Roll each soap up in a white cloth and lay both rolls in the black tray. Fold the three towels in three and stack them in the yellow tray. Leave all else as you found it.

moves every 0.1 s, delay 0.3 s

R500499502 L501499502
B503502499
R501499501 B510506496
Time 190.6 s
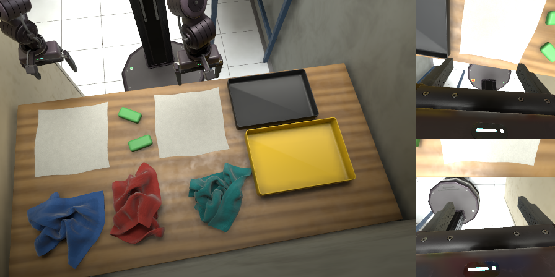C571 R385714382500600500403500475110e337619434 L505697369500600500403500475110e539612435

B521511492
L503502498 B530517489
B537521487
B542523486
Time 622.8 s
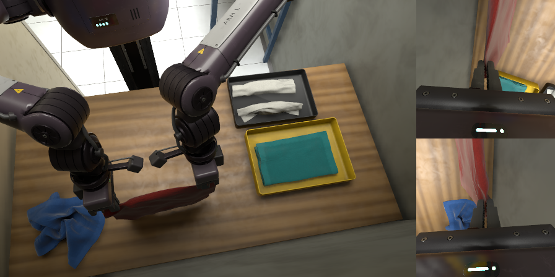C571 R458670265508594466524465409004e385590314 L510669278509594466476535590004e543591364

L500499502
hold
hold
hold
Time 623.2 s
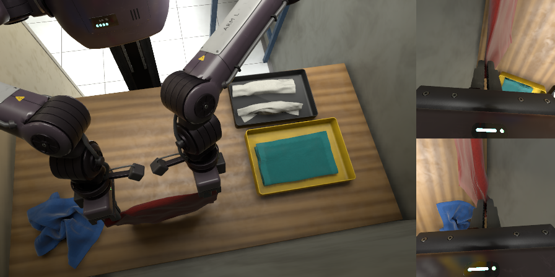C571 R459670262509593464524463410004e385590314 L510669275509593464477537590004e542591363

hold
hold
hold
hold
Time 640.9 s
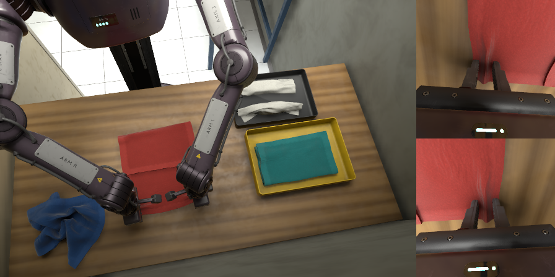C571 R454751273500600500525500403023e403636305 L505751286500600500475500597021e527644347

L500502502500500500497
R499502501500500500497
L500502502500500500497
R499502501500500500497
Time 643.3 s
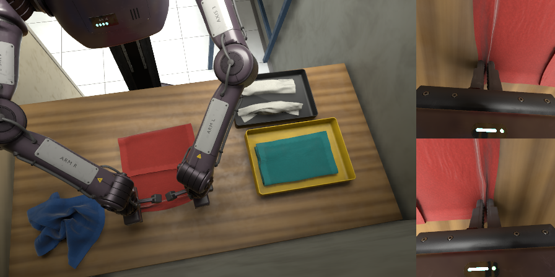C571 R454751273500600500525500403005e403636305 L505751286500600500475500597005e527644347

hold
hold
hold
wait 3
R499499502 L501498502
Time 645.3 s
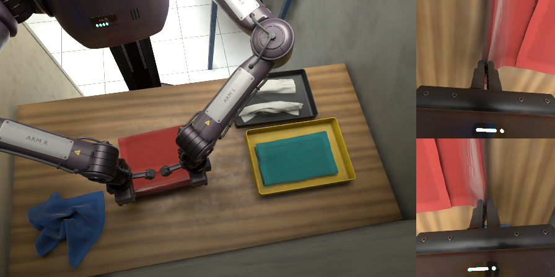C571 R452733284504599486525485404004e388622305 L504733297504599485475515596004e547632356

R493494524496500499500 L494495524495500499500e508496508
R493497525496500499500 L493497525495500499500e507501508
R493499525495500499500 L493499525495500498500e505503505
R493502525495500499500 L494502525495500498500e504504504
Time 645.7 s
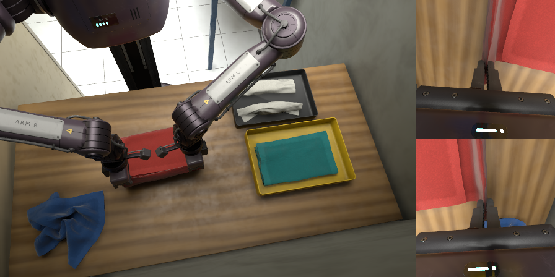C571 R449728296506597477524477406004e383619306 L501728308506597478475523594004e554629361

R493504524495500498500 L494504524495500499500e503506505
R493507524495500498500 L493507524495500499500e501508503
R493510524494500499500 L493509523495500498500e499508499
R494512523494500499500 L494511522495500498500
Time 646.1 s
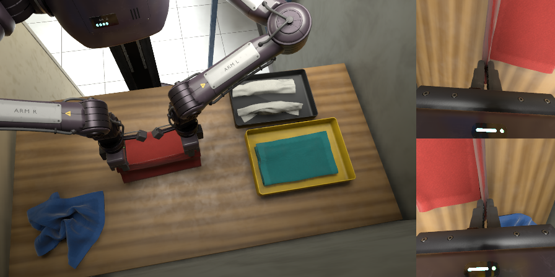C571 R447728305507596472524471407004e383620306 L499728318508595471476530592004e555630363

R495514520495500499500 L495514520495500499500
R495517518495500499500e510525500 L495517518494500499500
R495519516494500498500e504532502 L495519515494500498500
R496520513494500498500e499534503 L496520513494500498500
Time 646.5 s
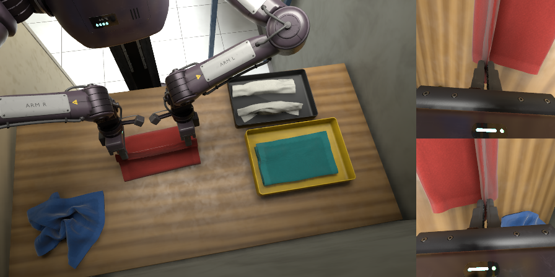C571 R444733316510592463523462410004e388627305 L496733329510592463476538589004e556635364

R496520510494500499500e497532504 L497519509495500498500
R497518507495500499500e500523504 L498517507496500499500
R499513504497500499500 L499513505497500499500
R500507503498500499500 L500507503497500499500
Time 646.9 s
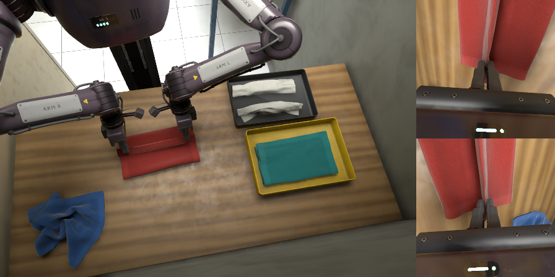C571 R442741323512589456522454414004e389641306 L495741335512589456477546586004e553642363

R500503502 L500503501
hold
hold
hold
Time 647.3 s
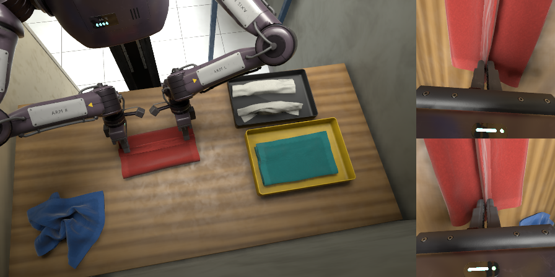C571 R442747324513587452521450416004e390645307 L494746336513587452478550584004e552644363

hold
hold
L499500500
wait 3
R499499501500500500520 L499499501500500500520
hold
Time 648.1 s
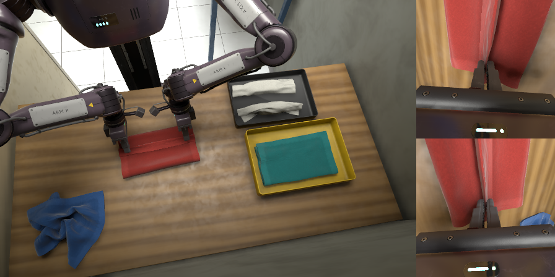C571 R442747324513587452521450416004e390645307 L494747336513587452478550584004e552644363

hold
R500500501
hold
hold
hold
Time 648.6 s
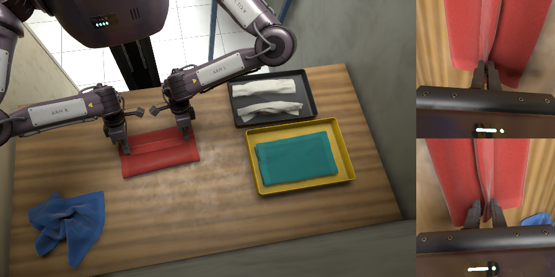C571 R441747324513587452521451416024e390645307 L494747336513587452478550584010e552644363

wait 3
R500498503500500500528 L499498502500500500528
R499496504 L499496504501500501500
R498493507501500501500 L498494506502500501500
R498491509502500501500 L498491508502500500500
R498489509503500501500 L498489510503500501500
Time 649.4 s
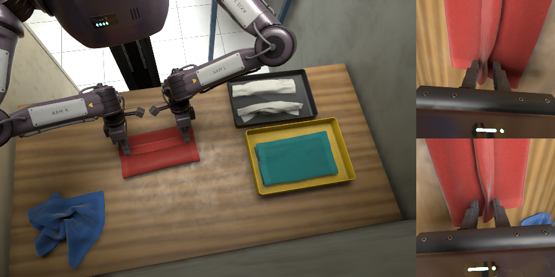C571 R442746325513587452522451416024e390645307 L494746337513587452478550584024e553644363

R498488509505500501500 L497488509505500501500
R500488505507500502500 L497489504506500502500
R502489499508500503500 L498490499508500502500
R505491493510500503500 L499491493511500503500
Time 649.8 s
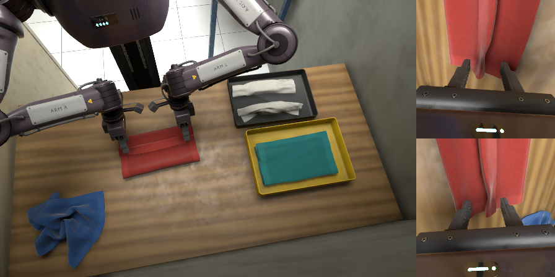C571 R441743327512589455522454414052e389646307 L493743340512589455477546586052e554644365

R506492489512500503500 L499492489512500503500e500487496
R507494487512500503500 L499493487512500503500e498487494
R507496486512500503500 L499496487512500503500
R507499486511500503500 L500500486510500503500
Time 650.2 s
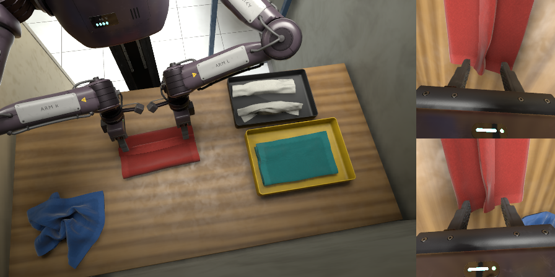C571 R442738326508595469524468408052e383639306 L492738338508595469476532592052e555640364

R506503487509500502500e500494499 L501503486509500503500
R506507488508500502500e504498499 L502507487508500503500
R506509488507500502500 L501509486507500502500
R505509489506500502500 L501509488506500502500
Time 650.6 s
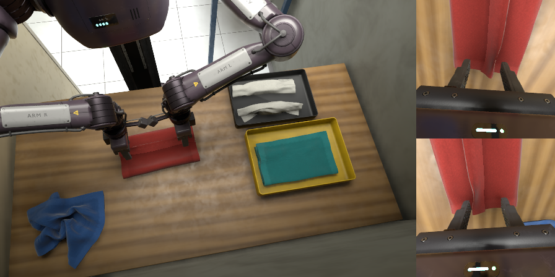C571 R445737320504599486525486404052e381635306 L492737332504599486475514596052e553638362

R503508491505500502500 L501507491505500502500
R502505494503500501500 L501505494503500501500
R502502497502500500500 L501503496502500500500
R501500499
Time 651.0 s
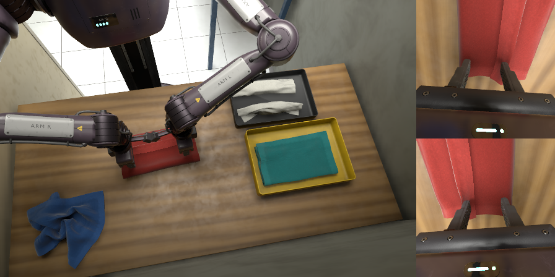C571 R447741314501600497525497403052e383637306 L493741326500600497475503597052e550639360

hold
hold
hold
hold
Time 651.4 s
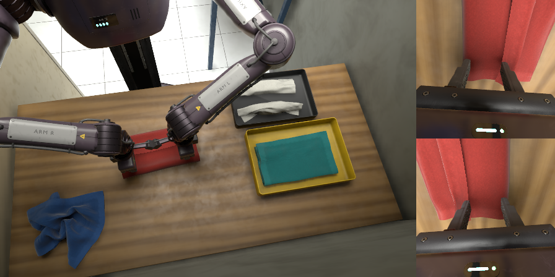C571 R448742312500600500525500403052e384637306 L493743324500600500475500597052e549640359

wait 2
R500501501500500500496 L501500501500500500496
R500502500 L501501500
R500503499 L500503499
R500505498 L500505498
R500506498 L501505498
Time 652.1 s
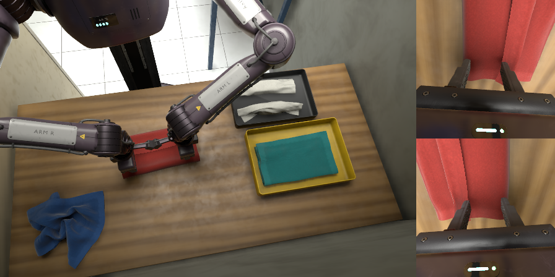C571 R448743312500600500525500403052e384637306 L493743324500600500475500597052e549640359

R500505499 L501505499
R500503499 L500504500
R500502500 L500502500
hold
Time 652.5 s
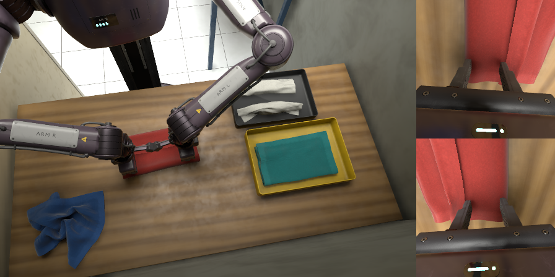C571 R448745311500600500525500403048e384638306 L494745323500600500475500597048e548641359

hold
hold
R500500500 L499500501
R500501500 L500501501
R500502501 L500503500
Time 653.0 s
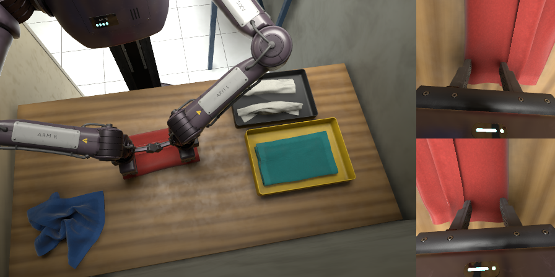C571 R448746311500600500525500403048e385639306 L494746322500600500475500597048e548641358

R500503501 L500504500
R500504500 L500505500
R500504500 L500505500
R500503500 L501504501
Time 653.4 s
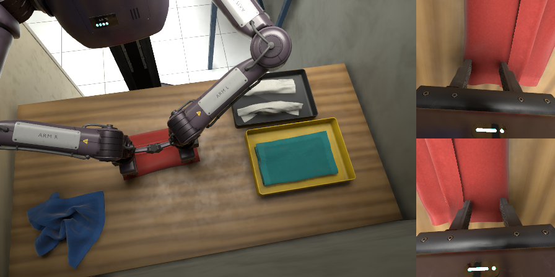C571 R448747311500600500525500403048e385639306 L494747322500600500475500597048e548642358

R500502501 L501504502
R500501501 L502504502501500500500
hold
hold
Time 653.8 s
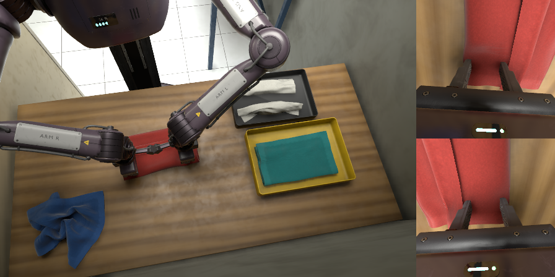C571 R448749310500600500525500403048e385641306 L493748321500600499475501597048e547643358

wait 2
R500501501
R500502501 L501501502
R500503501
hold
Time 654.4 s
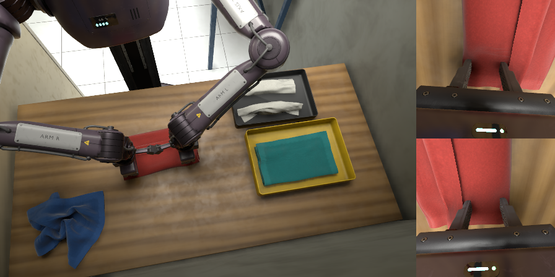C571 R448749310500600500525500403048e385641306 L494749322500600500475500597048e547643358

L500501501
hold
hold
hold
R499502501500500501497 L500501502500500500497
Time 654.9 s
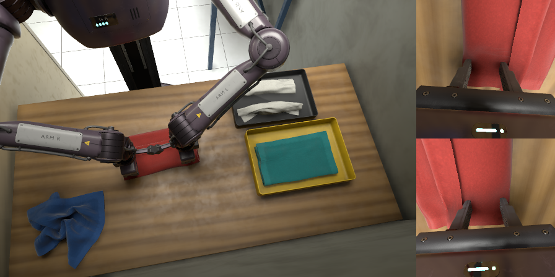C571 R448750310500600500525500403048e385641306 L494749322500600500475500597048e547643358

hold
R500502501500500500500
hold
L500501501
R499503501500500500497 L501502501500500500497
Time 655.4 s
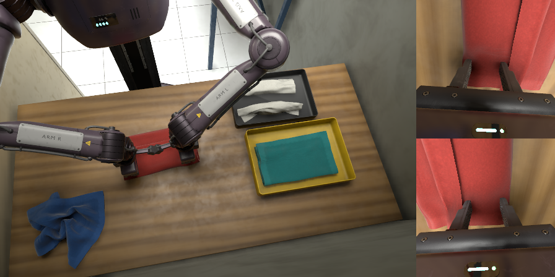C571 R448750310500600500525500403047e386641306 L494749322500600500475500597048e547643358

hold
R499502501500500500497 L500501501501500500497
hold
R499502501500500500497 L500501501500500499497
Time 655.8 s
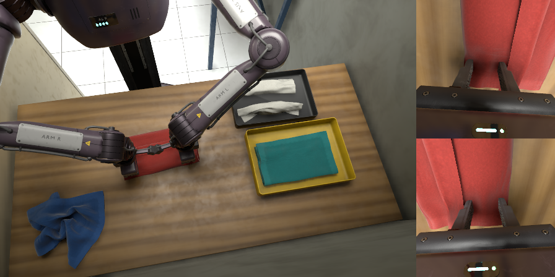C571 R448750310500600500525500403043e386641306 L494750322499600500475500597043e547643358

hold
R499502501500500501497 L500502502500500500497
hold
R499502501500500500497 L500501502500500500497
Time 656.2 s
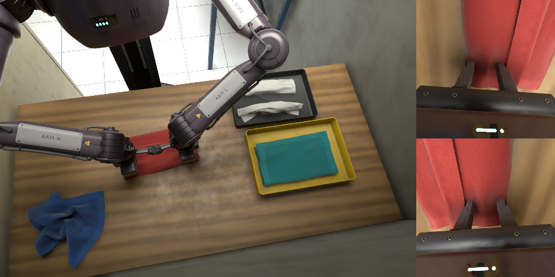C571 R449750310500600500525500403039e385641306 L494750322500600500475500597038e547643358

hold
R499503501500500500497 L500502501500500500497
R499502501
R499502501500500501497 L500502501501500500497
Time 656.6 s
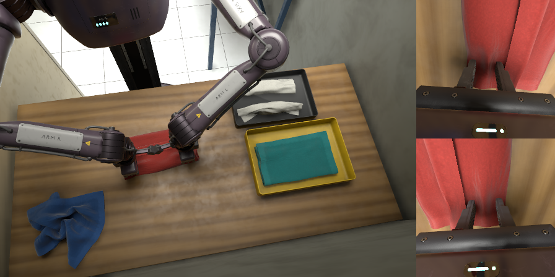C571 R449750310500600500525500403035e386641306 L494750322500600500475500597033e547644358

L500501501
R499502501500500500497 L500501501500500500497
hold
R499502501499500500497 L500502502500500500497
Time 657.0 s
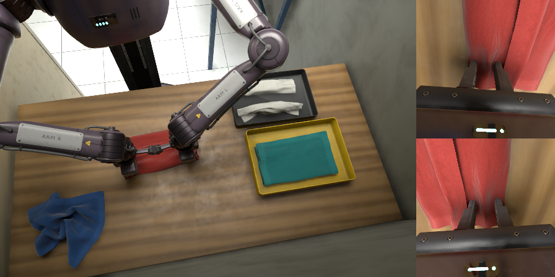C571 R449750311500600500525500403031e386641306 L494750322500600500475500597029e547644358

hold
R499503501500500500497 L500502502500500500497
hold
R499502501500500501497 L501502502500500500497
